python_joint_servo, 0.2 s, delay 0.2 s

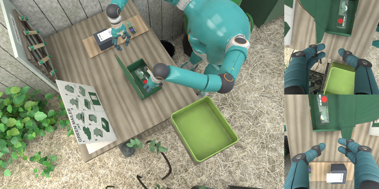R joints 134 65 -88 75 -61 91 -140, 576 -186 257, 7 19 -98, 100 0 7, 30, tips 0 -24 146, 12 23 147, -12 24 147. L joints 127 61 -74 72 -66 95 -130, 583 150 269, 8 -25 -97, -99 -10 -6, 32, tips 0 25 146, 12 -24 147, -12 -23 147. Torso joints 412. Base. Camera 789 568 1254, -12 -38 -92, -84 53 -11
right.servo_j([2.341, 1.139, -1.542, 1.313, -1.063, 1.591, -2.443])
right.gripper.move(0.030)
right.move_thumb(0.000, -0.024, 0.146)
right.move_index(0.012, 0.023, 0.147)
right.move_middle(-0.012, 0.024, 0.147)
left.servo_j([2.224, 1.058, -1.291, 1.259, -1.159, 1.661, -2.267])
left.gripper.move(0.032)
left.move_thumb(0.000, 0.025, 0.146)
left.move_index(0.012, -0.024, 0.147)
left.move_middle(-0.012, -0.023, 0.147)
torso.move(0.412)
base.move(0.000, 0.000, 0.000)

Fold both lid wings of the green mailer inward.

right.servo_j([2.305, 0.938, -1.526, 0.818, -1.084, 1.693, -2.711])
right.gripper.move(0.032)
right.move_thumb(0.000, -0.025, 0.146)
right.move_index(0.012, 0.024, 0.147)
left.servo_j([2.259, 0.817, -1.319, 0.799, -1.230, 1.737, -2.568])
left.move_index(0.012, -0.023, 0.147)
left.move_middle(-0.012, -0.024, 0.147)
